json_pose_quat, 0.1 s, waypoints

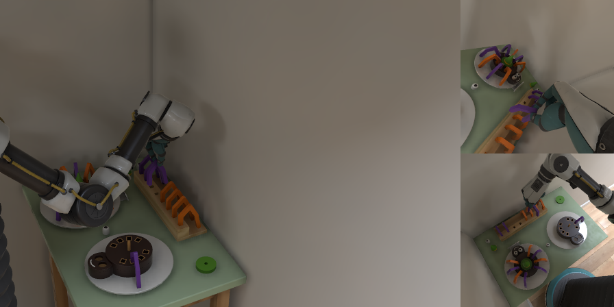R 530 -303 215, 18 -3 -98, 35 93 4, 0, tips 15 37 124, 16 56 125, 6 44 67, -10 40 59, -21 40 53. Base. Camera -668 -1060 1156, 77 35 -54, 45 -89 7
{"arm": {"position": [0.530, -0.303, 0.215], "rotation": [0.091, 0.181, 0.979, 0.001], "gripper": 0.000, "thumb": [0.015, 0.037, 0.124], "index": [0.016, 0.056, 0.125], "middle": [0.006, 0.044, 0.067], "ring": [-0.010, 0.040, 0.059], "little": [-0.021, 0.040, 0.053]}, "base": [0.000, 0.000, 0.000]}

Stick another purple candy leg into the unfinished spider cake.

{"arm": {"position": [0.489, -0.315, 0.203], "rotation": [0.087, 0.118, 0.989, 0.011], "thumb": [0.016, 0.048, 0.120], "index": [0.018, 0.046, 0.121], "middle": [0.006, 0.044, 0.065], "ring": [-0.010, 0.041, 0.057], "little": [-0.021, 0.041, 0.052]}}
